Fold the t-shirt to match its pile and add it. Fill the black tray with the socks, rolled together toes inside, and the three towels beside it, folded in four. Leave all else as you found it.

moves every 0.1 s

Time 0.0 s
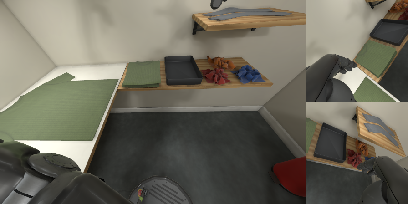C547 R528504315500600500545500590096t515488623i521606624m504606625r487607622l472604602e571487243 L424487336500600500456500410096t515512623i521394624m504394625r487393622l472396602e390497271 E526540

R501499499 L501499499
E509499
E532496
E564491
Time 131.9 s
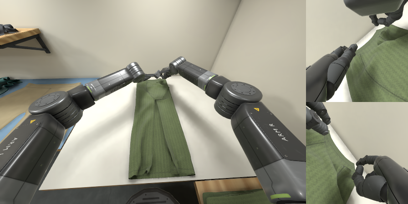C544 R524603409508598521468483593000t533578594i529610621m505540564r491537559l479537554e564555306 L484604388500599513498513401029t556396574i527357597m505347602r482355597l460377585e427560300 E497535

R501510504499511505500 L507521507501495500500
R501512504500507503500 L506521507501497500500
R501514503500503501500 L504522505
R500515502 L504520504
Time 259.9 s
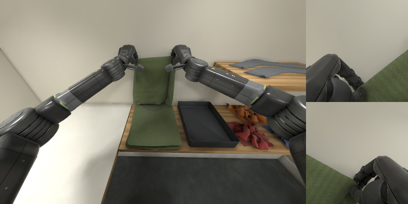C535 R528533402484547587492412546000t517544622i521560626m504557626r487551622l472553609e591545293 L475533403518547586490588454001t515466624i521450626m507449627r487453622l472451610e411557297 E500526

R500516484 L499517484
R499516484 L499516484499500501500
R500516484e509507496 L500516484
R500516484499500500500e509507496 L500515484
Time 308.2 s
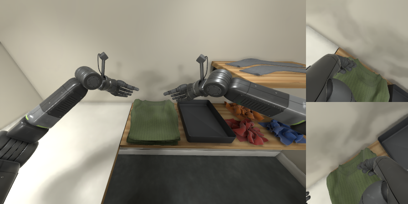C534 R520566361413543524543545578096t515488623i521606624m504607625r487607621l472604602e610549280 L473565372588543521541455421096t515512623i521394624m504393626r487393621l472396602e395570288 E500526

hold
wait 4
R500497497502497498500t500507501i500493501m500497500r500496500l500498501 L500498497502503503500t500498501i500505502m500503500r500503500l500501501
R501495495504495495500t500513501i500487501m500491500r500491500l500494503 L499496495504506505500t500492501i500511501m500508499r500509500l500505503
R503493492506492492500t500516501i500485501m500487500r500487500l500490505 L498494494505508508500t500488501i500514501m500512500r500513500l500508504
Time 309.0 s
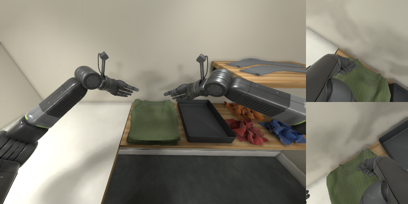C534 R520565360413545522542542580092t515494624i521599625m504603625r487602621l473599605e611548279 L473565371587545519540458418096t515511623i521400626m504397625r487397621l472397603e395569288 E500526

R504492491507490490500t500514500i500487500m500487500r500487500l500489504 L498492493507510510500t500486501i500511500m500512500r500513500l500508504
R504491490507488488500t500513500i500487500m500487500r500487500l500488502 L498492492507512512500i500510500m500513501r500513500l500508504
R504491490507488488500t500513500i500487500m500488500r500487500l500489501 L498493491507512512500i500511500m500512500r500513500l501507503
R503492490507488488500t500512500i500488500m500488500r500487500l500489500 L498493492507512512500t499497498i500511500m500512500r500513500l501510502e497489499
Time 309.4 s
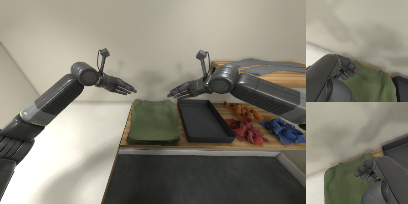C534 R522563357418556514534528590058t515511624i521582625m504586625r487586621l473584609e612546278 L472563369582557511532471410067t516496625i521415626m504413626r487414621l472408608e394567288 E500526

R503492490507488488500t500505500i500495500m500488500r500489500l500495500 L498492492508512512500t499492500i500511500m500512500r500511500l500512501
R503491490507488488500t500503500i500496500m500495500r500495500l500496500 L498492491508512512500t500489500i500505500m500505500r500505500l500511500
R503491490507488489500t500502500m500496500r500497500 L498493491507512511500t500489500i500504500m499505500r500504500l500504500
R503491490507488488500t500505500i500496500m500501500 L499493491507512511500t500491500l500503500
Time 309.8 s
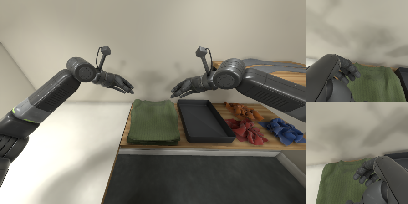C534 R523560353427568507523514596043t515518624i521575625m504576625r487576621l473577609e613544277 L471561365573568505520486403048t515486625i521424626m504423626r487424621l473421609e393563287 E500526

R503492489507488488500t500500501i500499500m500498500e501492497 L499493492507511512500t500497499i500505499m500505499l500502500
R503492489507488488500t500504500i500498500e502492496 L499493491507511512500i500501500m500501500l500501500
R503492489507489489500t500499500i500502500 L499493491507512511500t500497500i500502500m500501500l500501500
R503492489507488489500 L499492491508512511500t500498500i500498500m500499500
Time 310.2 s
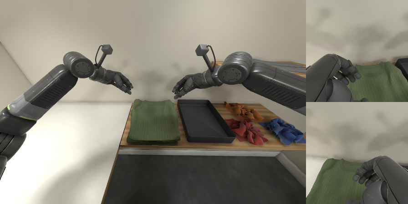C534 R525558349438579503508503600038t515521624i521573625m504575625r487575621l473577609e613541275 L470559362562579501506497400041t515482624i521427625m504426625r487425621l473422609e393560287 E500526

R502491489508488488500 L498492491508512512500
R503492489508488488500 L499493490507512512500
R503493489507488488500 L499493490507512512500
R503492490507488488500 L499493491507512511500
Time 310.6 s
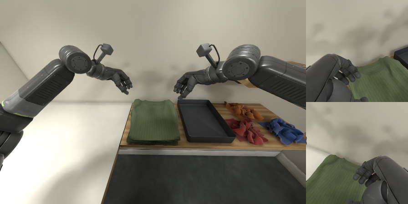C534 R527555345451587502491492599040t515519624i521575625m504575625r487575621l473577609e614540274 L469557359548588501488507401040t515480624i521426625m504425625r487425621l472423609e393557287 E500526

R502492489507488488500 L499493491507512511500
R502492489507488489500 L499493491507512511500
R502493488507488489500 L499493490508512512500
R502492488507489488500 L499493490508512512500
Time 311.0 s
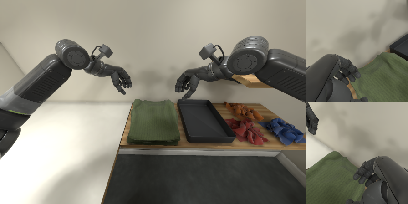C534 R528553341466594504473486595040t515519624i521575625m504575625r487575621l473577609e614538273 L468555356534594503470514406040t515480624i521425625m504425625r487425621l472423609e393555287 E500526

R502492488507489488500 L499493490507511512500
R502493489507488488500e501492496 L499494490507511511500
R503493489507488489500 L499494490507512511500
R503493490506490490500 L499494491506511510500
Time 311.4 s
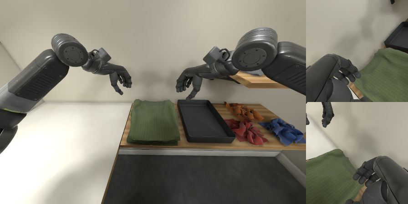C534 R530551337480598509455483588040t515519624i521575625m504575625r487575621l473577609e614535272 L467553352520598509453517413040t515480624i521425625m504425625r487425621l472423609e393552287 E500526

R502495491505491491500 L499495492505509509500
R501496493504493493500 L500496494504507507500
R500497494503495495500 L500497496503505505500
R500497496 L500498497
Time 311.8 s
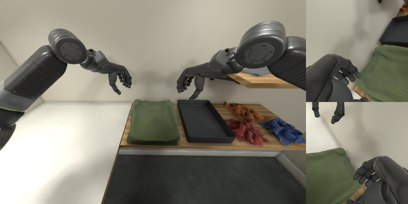C534 R531550335489598514445483582040t515519624i521575625m504575625r487575621l473577609e614534272 L466552351511599513443517420040t515480624i521425625m504425625r487425621l472423609e393551287 E500526

hold
L499499499501500500500
hold
hold
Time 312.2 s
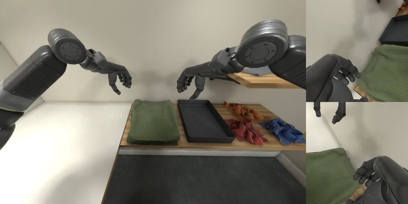C534 R531549335490599514444483581040t515519624i521575625m504575625r487575621l473577609e614534272 L466552350510598514442517420040t515480624i521425625m504425625r487425621l472423609e393551287 E500526

R500497499 L500497498
R500493498e498502503 L500492498e502496500
R500486498501500500500e497500504 L500485497e505493500
R500480497e496495504 L500479497e507488499
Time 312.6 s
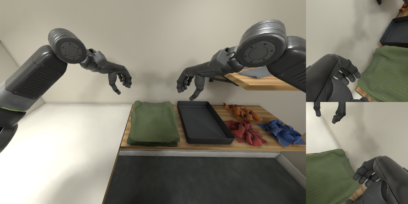C534 R531549336490598514444482581040t515519624i521575625m504575625r487575621l473577609e613537274 L466551352510598515442518420040t515480624i521425625m504425625r487425621l472423609e393552289 E500526

R500475497e495489502 L500475497e508484498
R500472498e494486502 L500472498e508480498
R500472499e493485503 L500472499e509480499
R500475500e494485502 L500475500e507481498
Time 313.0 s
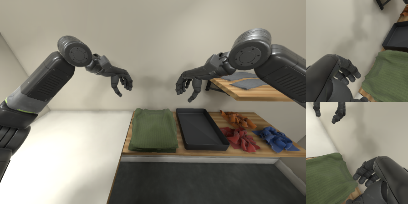C531 R531549342490598515444482581040t515519624i521575625m504575625r487575621l473577609e611542281 L466551357510598514442518420040t515480624i521425625m504425625r487425621l472423609e397556294 E500526

R500477500e495484500 L500477500501500500500e506481497
R500477499e496483499 L500477499e505480496
R499475499e496481499 L500475498e506478497
R499475499e496481499 L500475499e506478497
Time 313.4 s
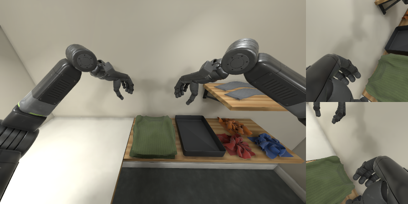C529 R531550346490598514444482581040t515519624i521575625m504575625r487575621l473577609e609545285 L466553362510598515442518421040t515480624i521425625m504425625r487425621l472423609e399557297 E500526

R500476499e496481500 L500476500e505478498
R500480499e497484500 L500480500e504481498
R500480500e496484500 L500480499e504482498
R500477500e496483500 L500477499e505480498
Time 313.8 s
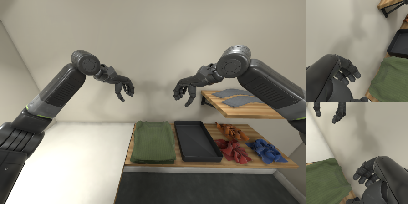C527 R531552350490598514444482581040t515519624i521575625m504575625r487575621l473577609e608548289 L466554366510598515442518421040t515480624i521425625m504425625r487425621l472423609e400559300 E500526

R500475499e496481501 L500476499499500500500e505478499
R500477499e496482501 L499477499e505479499
R500478499e496483502 L500477499e504480499
R499476499e495482502 L500476500e505479500
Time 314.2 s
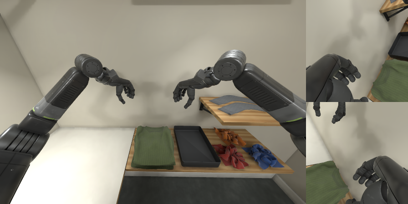C526 R531553353490598514444482581040t515519624i521575625m504575625r487575621l473577609e607552292 L466555369510598514442517420040t515480624i521425625m504425625r487425621l472423609e402562302 E500526

R499476499e495483503 L500476500e505480500
R500477500e495484503 L499477499e505481501
R500480499e496486503 L500480499e504483501
R500484499e496489503 L500485499e503487500
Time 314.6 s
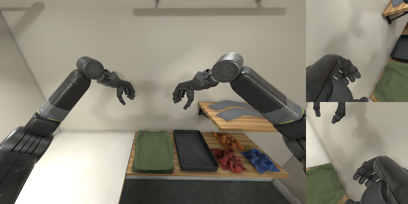C526 R531554355490598514445482581040t515519624i521575625m504575625r487575621l473577609e605555294 L466557370510599514442517420040t515480624i521425625m504425625r487425621l472423609e404564304 E500526

R500490499e496496504 L500490499e503494501
Re496501504 Le504499502
hold
R500497498500500500500 L500497498
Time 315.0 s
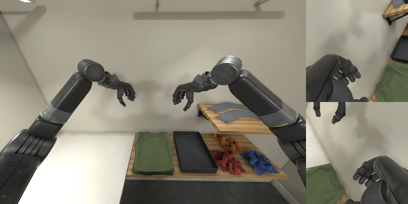C526 R531556355490598514444482581040t515519624i521575625m504575625r487575621l473577609e604558295 L466558370510598514442517420040t515480624i521425625m504425625r487425621l472423609e405566304 E500526

hold
hold
hold
B501498500
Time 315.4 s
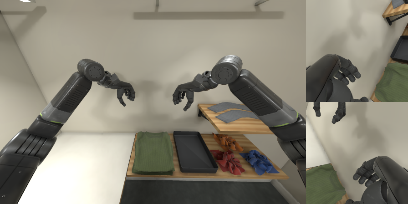C526 R531555355490598514444482581040t515519624i521575625m504575625r487575621l473577609e604558295 L466558370510598514442517420040t515480624i521425625m504425625r487425621l472423609e405566304 E500526

B502493500
B504487500
B507480500
B509474500
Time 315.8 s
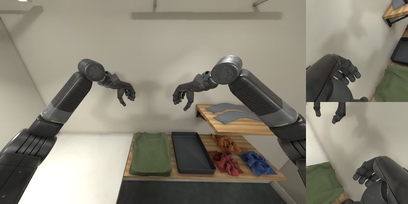C525 R532555355490598514444483581040t515519624i521575625m504575625r487575621l473577609e604558295 L467558371510598514442518420040t515480624i521425625m504425625r487425621l472423609e405566304 E500526

B511468500
B513462500
B514458500
B516454500
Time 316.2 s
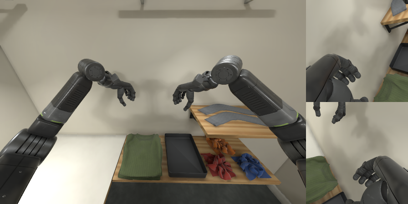C526 R532556355490598514445483581040t515519624i521575625m504575625r487575621l473577609e605558295 L467558371510598514442517420040t515480624i521425625m504425625r487425621l472423609e405566304 E500526

B518449500
R501499499 B519445501
B519442500
B520439500
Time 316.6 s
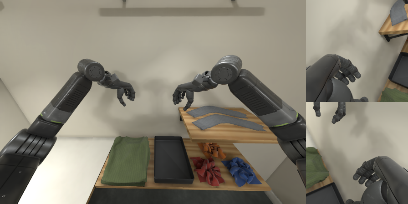C526 R531556355490598514444483581040t515519624i521575625m504575625r487575621l473577609e601558294 L466558371510598514442517420040t515480624i521425625m504425625r487425621l472423609e402566303 E500526

B521437500
B522436500
B523434500
B523433501
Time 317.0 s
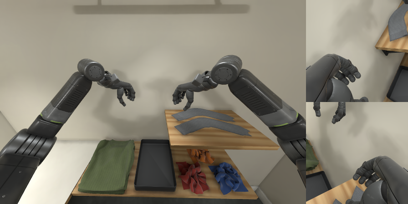C526 R531555355490598514444482581040t515519624i521575625m504575625r487575621l473577609e604558295 L466558370510598514442517420040t515480624i521425625m504425625r487425621l472423609e405566304 E500526

B522435501
B522436500
B521438500
B520439500
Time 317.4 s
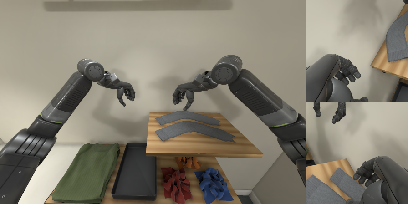C526 R531556355490598514444482581040t515519624i521575625m504575625r487575621l473577609e600558294 L466558370510599514442517420040t515480624i521425625m504425625r487425621l472423609e401566303 E500526

B519443500
B519446500
B517450500
B515454500
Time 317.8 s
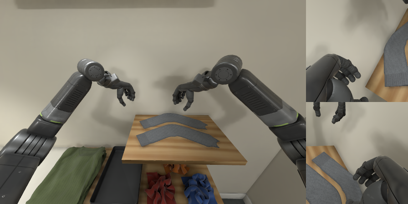C526 R531556355490598514445482581040t515519624i521575625m504575625r487575621l473577609e601558294 L466558370510599514442517420040t515480624i521425625m504425625r487425621l472423609e401566303 E500526

B514459500
B513465500
B510470500
B508476500
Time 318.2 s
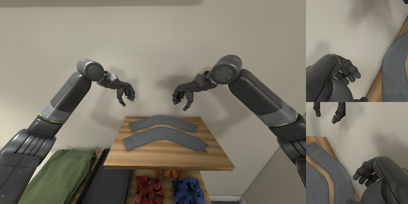C526 R531556354490598514444482581040t515519624i521575625m504575625r487575621l473577609e602558294 L466558370510599514442517420040t515480624i521425625m504425625r487425621l472423609e402566303 E500526

B506482500
B504489500
B502495500
hold
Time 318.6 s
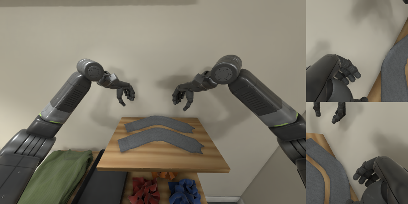C526 R531555354490598514444482581040t515519624i521575625m504575625r487575621l473577609e603558295 L466558370510598514442517420040t515480624i521425625m504425625r487425621l472423609e403566303 E500526

hold
hold
hold
hold
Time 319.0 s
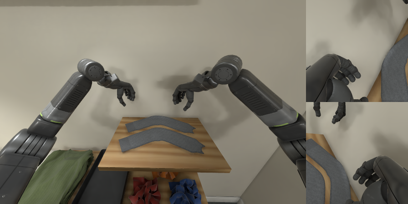C526 R531555355490598514444482581040t515519624i521575625m504575625r487575621l473577609e604558295 L466558370510598514442517420040t515480624i521425625m504425625r487425621l472423609e405566304 E500526

hold
hold
hold
hold
